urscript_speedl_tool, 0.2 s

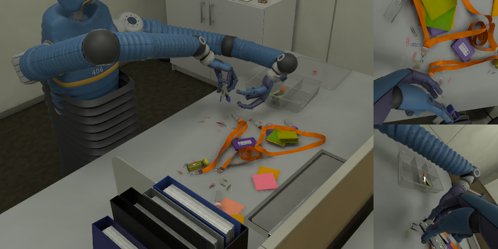R 114 889 1560, 7 100 -7, 100 -7 7, 24, tips 14 23 145, 24 61 142, 6 63 143, -9 35 58. L 183 899 1498, -97 10 -21, -10 -99 -3, 45, tips 14 -11 144, 24 -71 142, 6 -71 142, -9 -32 71. Camera 1032, -3 56 82, 100 5 0

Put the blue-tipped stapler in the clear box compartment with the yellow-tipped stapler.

speedl(in_tool([0.000, 0.000, 0.000, 0.00, 0.00, 0.00]), a=5) # right
rq_move(235) # right
set_thumb([0.000, 0.000, 0.000]) # right
set_index([0.000, 0.000, 0.000]) # right
set_middle([0.000, 0.000, 0.000]) # right
set_ring([0.000, 0.000, 0.000]) # right
speedl(in_tool([-0.011, -0.009, 0.050, -0.31, -0.07, -0.26]), a=5) # left
rq_move(158) # left
set_thumb([0.000, 0.000, 0.000]) # left
set_index([0.000, 0.000, 0.000]) # left
set_middle([0.000, 0.000, 0.000]) # left
set_ring([0.000, 0.000, 0.000]) # left
